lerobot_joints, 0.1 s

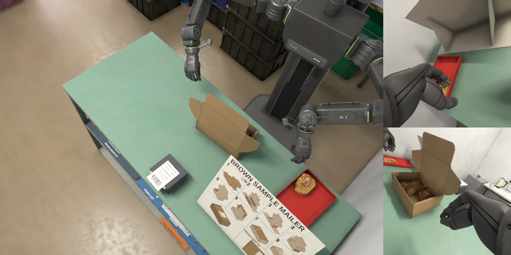R joints 80 87 -93 108 117 -37 -16, 468 -328 952, -3 36 -93, 91 40 13, 0, tips 13 35 104, 18 42 105, 3 41 104, -11 42 102, -23 44 92. L joints 112 40 -127 113 67 -75 117, 513 202 938, -8 -8 -99, -76 -64 11, 32, tips 13 -17 105, 17 -62 106, 4 -61 105, -10 -62 102, -23 -63 92. Torso joints 714. Base. Camera 1203 162 2084, -40 -27 -88, -63 78 4
{"right_j1.pos": 79.8, "right_j2.pos": 87.2, "right_j3.pos": -92.7, "right_j4.pos": 107.7, "right_j5.pos": 117.1, "right_j6.pos": -36.7, "right_j7.pos": -16.0, "right_grip.pos": 0, "right_thumb_x.pos": 12.6, "right_thumb_y.pos": 34.6, "right_thumb_z.pos": 104.2, "right_index_x.pos": 18.1, "right_index_y.pos": 42.4, "right_index_z.pos": 105.4, "right_middle_x.pos": 3.0, "right_middle_y.pos": 41.2, "right_middle_z.pos": 104.4, "right_ring_x.pos": -10.5, "right_ring_y.pos": 41.8, "right_ring_z.pos": 102.3, "right_little_x.pos": -23.1, "right_little_y.pos": 44.1, "right_little_z.pos": 91.5, "left_j1.pos": 111.8, "left_j2.pos": 40.3, "left_j3.pos": -126.7, "left_j4.pos": 113.1, "left_j5.pos": 66.6, "left_j6.pos": -74.8, "left_j7.pos": 117.5, "left_grip.pos": 40, "left_thumb_x.pos": 12.6, "left_thumb_y.pos": -17.1, "left_thumb_z.pos": 104.8, "left_index_x.pos": 17.3, "left_index_y.pos": -61.7, "left_index_z.pos": 105.5, "left_middle_x.pos": 3.7, "left_middle_y.pos": -61.5, "left_middle_z.pos": 105.2, "left_ring_x.pos": -10.2, "left_ring_y.pos": -62.1, "left_ring_z.pos": 102.0, "left_little_x.pos": -23.5, "left_little_y.pos": -63.2, "left_little_z.pos": 92.1, "t1.pos": 714.2, "forward.pos": 0.0, "left.pos": 0.0, "turn_left.pos": 0.0}

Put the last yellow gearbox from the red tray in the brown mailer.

{"right_j1.pos": 79.8, "right_j2.pos": 87.2, "right_j3.pos": -92.7, "right_j4.pos": 107.7, "right_j5.pos": 117.0, "right_j6.pos": -36.8, "right_j7.pos": -15.9, "right_grip.pos": 0, "right_thumb_x.pos": 12.7, "right_thumb_y.pos": 38.1, "right_thumb_z.pos": 103.0, "right_index_x.pos": 17.7, "right_index_y.pos": 39.6, "right_index_z.pos": 104.7, "right_middle_x.pos": 3.0, "right_middle_y.pos": 41.2, "right_middle_z.pos": 104.7, "right_ring_x.pos": -10.5, "right_ring_y.pos": 42.6, "right_ring_z.pos": 102.3, "right_little_x.pos": -23.1, "right_little_y.pos": 44.2, "right_little_z.pos": 91.5, "left_j1.pos": 111.4, "left_j2.pos": 43.1, "left_j3.pos": -127.9, "left_j4.pos": 108.6, "left_j5.pos": 68.6, "left_j6.pos": -76.9, "left_j7.pos": 120.6, "left_grip.pos": 40, "left_thumb_x.pos": 12.7, "left_thumb_y.pos": -17.0, "left_thumb_z.pos": 104.9, "left_index_x.pos": 17.2, "left_index_y.pos": -61.6, "left_index_z.pos": 105.5, "left_middle_x.pos": 3.7, "left_middle_y.pos": -61.1, "left_middle_z.pos": 105.0, "left_ring_x.pos": -10.1, "left_ring_y.pos": -62.6, "left_ring_z.pos": 102.0, "left_little_x.pos": -23.6, "left_little_y.pos": -63.4, "left_little_z.pos": 92.1, "t1.pos": 713.8, "forward.pos": 0.0, "left.pos": -0.1, "turn_left.pos": 0.0}
